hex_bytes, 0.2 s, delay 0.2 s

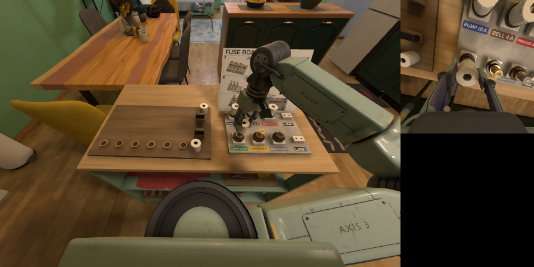R 170 404 346, 0 100 0, 97 0 23, 41. Base. Head 1 53. Camera 537, 0 80 60, 100 0 0

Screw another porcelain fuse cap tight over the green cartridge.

7FD80D873800800800B47800800800800800
